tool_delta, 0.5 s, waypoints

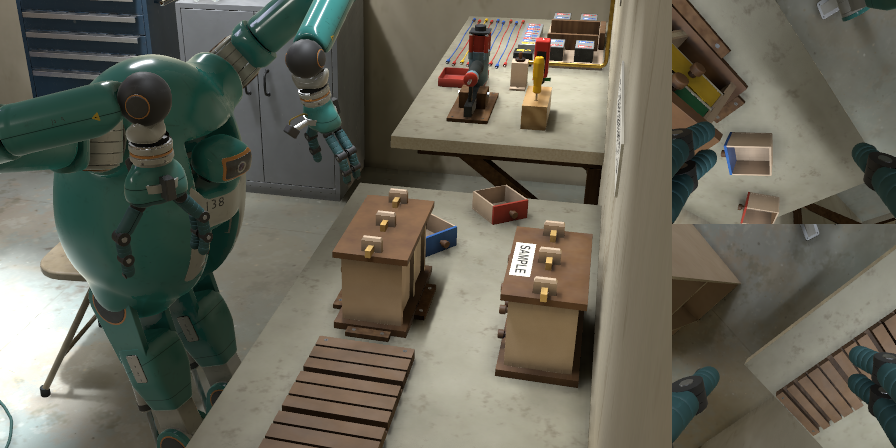R -261 601 1140, 1 100 0, 78 0 62, 98, tips 0 -58 146, 12 56 147, -12 57 147. L -19 677 1653, 20 97 15, -57 -1 82, 103, tips 0 61 145, 12 -59 147, -12 -60 147. Base. Camera 885, -1 44 90, 100 2 0

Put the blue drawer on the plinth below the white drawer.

R500500500500500500501t500500500i500500500m500500500 L419458569477500412501t500500500i500500500m500500500 B500500500
